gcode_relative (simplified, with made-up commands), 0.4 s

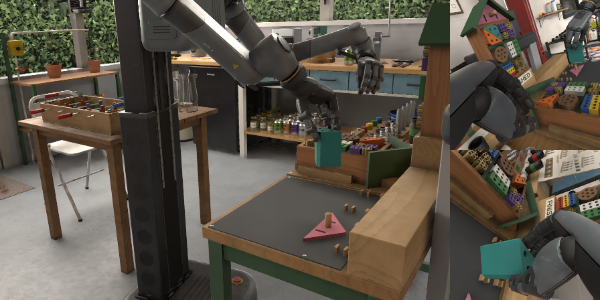R 531 -263 182, 35 -18 -92, 48 88 1, 31, tips 17 21 124, 25 68 125, 6 69 125, -13 41 62. L 570 204 211, -7 -53 -85, -52 74 -42, 10, tips 17 -34 123, 25 -60 124, 6 -60 125, -14 -60 121. Base. Camera 702 -1224 441, -38 88 -29, 92 39 -3

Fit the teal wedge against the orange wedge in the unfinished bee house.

T1 G91 G1 X19.3 Y48.1 Z2.2 A0.2 B0.0 C15.8 S16.1
T2 G91 G1 X0.0 Y0.0 Z0.0 A0.0 B0.0 C0.0 S9.5
